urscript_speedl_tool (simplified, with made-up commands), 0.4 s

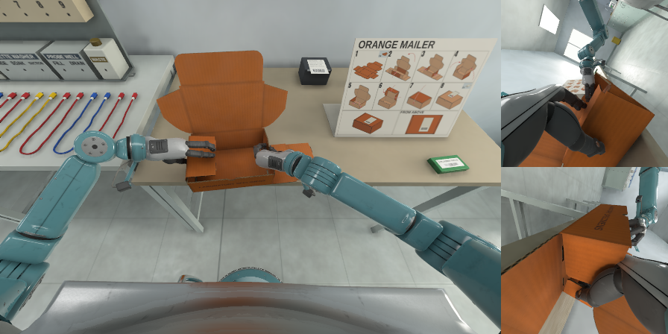R 51 456 369, -1 48 88, -100 0 -1, 0, tips 13 39 124, 20 49 125, 4 51 125. L -154 423 311, 40 83 39, -90 44 -1, 77, tips 15 -4 125, 20 -92 128, 4 -98 126. Base. Head 1 57. Camera 500, 0 84 55, 100 0 0

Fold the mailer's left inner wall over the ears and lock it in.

right: speedl(in_tool([0.000, 0.000, 0.000, 0.00, 0.00, 0.00]), a=5)
right: rq_move(255)
right: set_thumb([0.000, 0.000, 0.000])
right: set_index([0.000, 0.000, 0.000])
right: set_middle([0.000, 0.000, 0.000])
left: speedl(in_tool([0.002, 0.015, 0.004, -0.05, -0.01, 0.02]), a=5)
left: rq_move(57)
left: set_thumb([0.000, 0.000, 0.000])
left: set_index([0.000, 0.000, 0.000])
left: set_middle([0.000, 0.000, 0.000])
set_base([0.000, 0.000, 0.000])
set_head([0.00, 0.00])
